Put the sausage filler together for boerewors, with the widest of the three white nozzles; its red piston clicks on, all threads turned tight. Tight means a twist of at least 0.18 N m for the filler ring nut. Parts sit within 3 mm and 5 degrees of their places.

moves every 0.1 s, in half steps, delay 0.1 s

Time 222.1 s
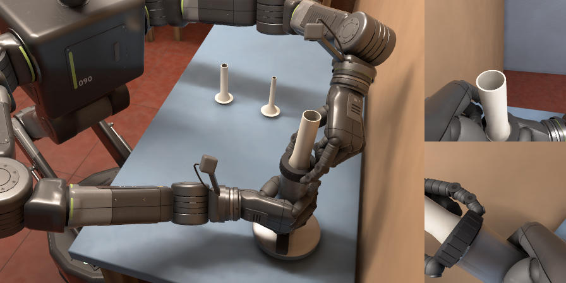C543 R543635370581500558558501419013t515517624i520549625m504541622r488547622l472558609e416616349 L534616365446583490483500598036t516489624i515420625m506455562r490457556l478458551e534597466

R499498501499506499500 L500496503500496500500t500499500i500501500
R497496503499508499500 L500496503500494500500t500501500i500499500
R497496503500508497500 L500496503500494500500t500502500i500499500
R499496501500512497500 L499496504500486500500t500502500i500498500
R500496500499520499500 L496496504500474500500t500502500i500497500
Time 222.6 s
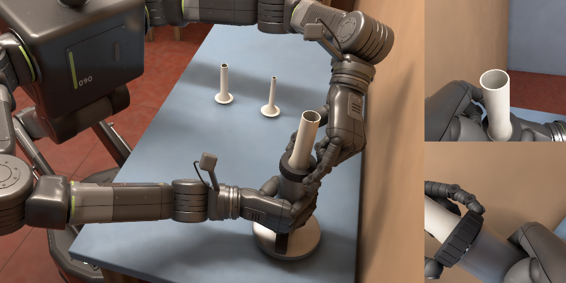C543 R543635369584500555555501416013t514517624i520549625m504541622r488547622l472558609e417614349 L534616365446583488478500598040t517492624i515419625m506455562r490457556l478458551e534597467

R500496497499532499500 L496496507501458499500t499504500i500495500m500501504r500501502l500501501
R500496494497540497500 L495496509501448499500t499502500m500502507r500502506l500501503e512466549
R500496492499544499500 L493496507499446499500t499501500i500497500m500501508r500501504l500501503
R500496492499546499500 L493496507497448500500m500500506r500503504l501501505
R497498492497546500500 L495500506499448501500m500500504r500502504
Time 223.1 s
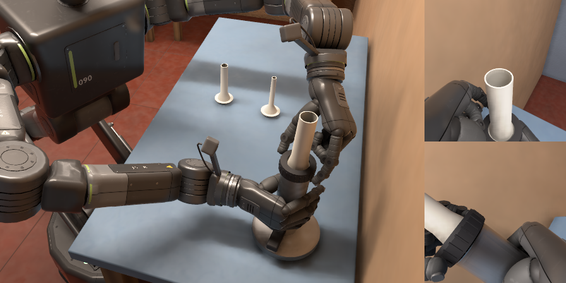C543 R544635366596500528528501404013t514517624i520549625m504541622r488547622l472558609e422610352 L534616365456584468441500581044t516494624i515413625m506457570r490459560l478460554e538591478

R497498492499546501500 L495498506500446500500m500500503l500500503
R497498492500546500500 L493496505500442500500r500500502l500500502e484452494
R497498494500548500500 L492496503500438500500r500500502e477452484
R496496496499548501500 L490496505501430501500e470456465
R495498493499546501500 L490498505501422501500r500499501l500501501e461460442
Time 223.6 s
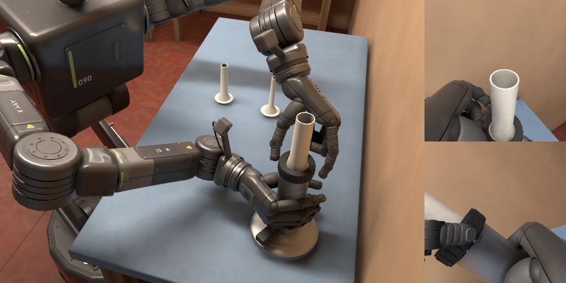C543 R543635362600500490490501401013t514517624i520549625m504541622r488547622l472558609e432611359 L534616366477584450409500542045t516494624i515413625m506457574r490461565l478460559e535579480

R495496493499546501500 L490494502500414500500r500499501e447458427
R494498495499546501500 L490498502500410500500e436470407
R496498496499542501500 L489498500500416500500e434482407
R496498496500534500500e534526542 L489498500500428500500l501500500
R496498499500522500500 L493500502500456500500
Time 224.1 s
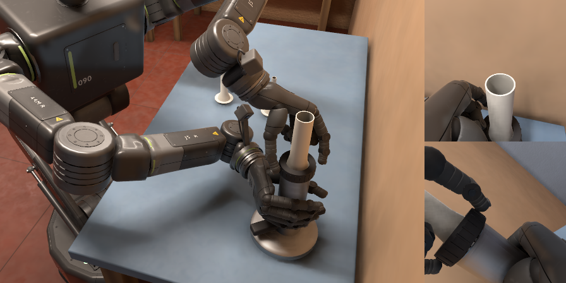C543 R541635358589499454454500411013t514517624i520549625m504541622r488547622l472558609e445617371 L533615366520583448407500464045t516494624i515413625m506457574r490460566l478461559e518570458

L496500502
hold
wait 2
R500498503500502503500
Lt500495500i500505500
R502498504500500503500e500510503 L500498503500502500500t500490500i500510500
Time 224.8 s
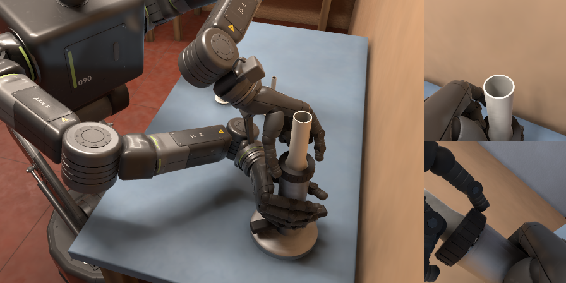C543 R541635358587499451451500413013t514517624i520549625m504541622r488547622l472558609e446618372 L533616366523584450409500458045t516494624i515413625m506457574r490460566l479461559e516570455

R502498504500498503500e497514500 L500498503500504500500t500497500i500503500
R500498503500498503500e497508497 L500498503500506500500t500495500i500503500m500500499r500500498l500500499
R500498503500496500500 L501498501500514500500t500490500i501507500m500500497r500500497l500500497
R502498504500490500500 L503498503500532500500t500487499i501511499r500500497l501500497
R503498506500480503500 L507496504500554500500m500500497r500500497
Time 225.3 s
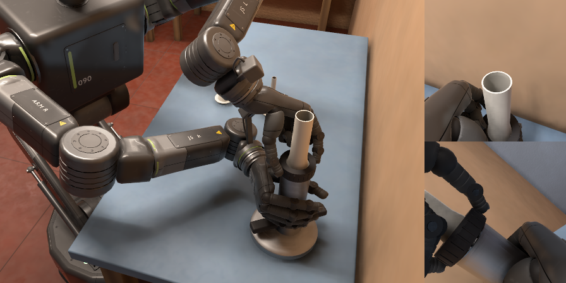C543 R542635358589499455455500411013t514517624i520549625m504541622r488547622l472558609e444619370 L533616366519584449406500465036t516489624i515420626m506457572r490460564l479461557e520570459

R503498508500470503500 L510498504500576500500t500484498i501514498m500500497r500500497l501499497
R505498510500462503500 L511498502500588500500i501514498m500500497r500500497e563532585
R503498511500458500500 L510498501500586500500t499483498m500500497r500500497l500500498e552534577
R502498513500458500500 L506498500497580500500m500500497r500500497l500500498e541540556
R502498513499458501500 L506496500497572500500
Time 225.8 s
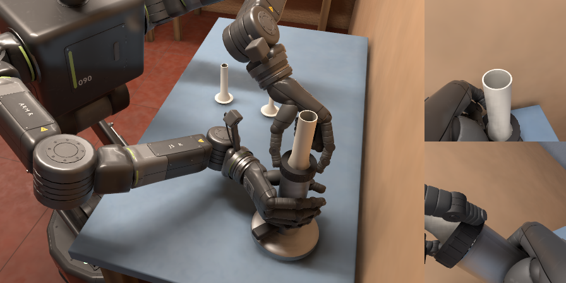C543 R543635361598500480480500402013t514517624i520549625m504541622r488547622l472558609e436616362 L533616366485584448403499526035t517489624i515421625m506457568r490460560l479460554e531575476

R501498514499458501500e463474472 L506496500499564499500m500500497r500499498l500499498
R499498513500458500500e465476473 L504496498500558500500
R498496514500458500500 L503496497500556500500
R498498514500458500500 L501498496497554500500t499485498m500499499r499499499l500499499
R496498516500458500500 L501498496499554499500
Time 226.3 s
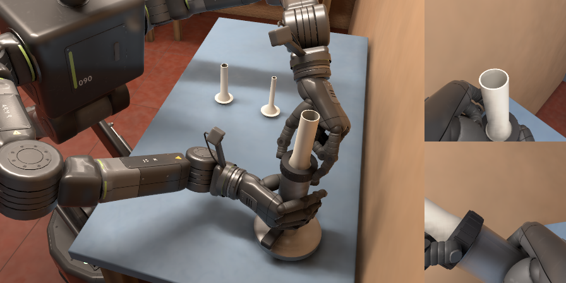C543 R544635365598500518518500402013t514517623i520549625m504541622r488547622l472558609e426612354 L534616365459584464433499574035t517488624i515420625m506457564r491459557l479459552e537586480

R494498516500458500500 L501498496500556500500
R492496514500458500500 L498498496499554501500m500499499r500498499
R491496510499464499500 L497498497497548500500
R492498506499474499500 L496496496497538500500
L496496496500520500500
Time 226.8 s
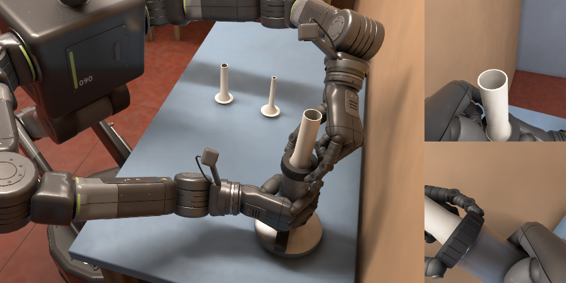C543 R543635370584500555555501416013t514517624i520550625m504541622r488547622l472558609e417616349 L534616366446584488477500597037t517490624i515422625m506455563r490457556l478459551e534597467

R493498499499498499500 L496498499500506500500
Rt499510499
hold
Lt498483499i501511499
Lt499492500i501505500
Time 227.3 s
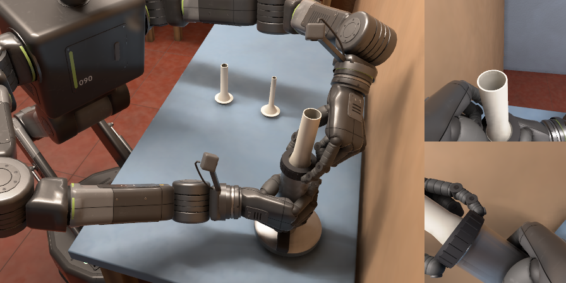C543 R543635370582501558558501418013t514518623i520549625m504541622r488547622l472558609e416616349 L534616365445583491483500598037t517490624i515422625m506455562r490457556l478459551e534597466

R496498496500504497500 L496496499500496500500t500500499i500499500
R494498495500508497500 Lt500501500
L496498499501494499500t500501500i500498500
R495498493500510497500 L496498499501488499500t500501500i500498500
R495498493500516497500 L496498502500478500500t500502500i500496500e511490526
R497496492500528497500 L496496504499466499500t500503500i500493500m500501505r500501502l500502502
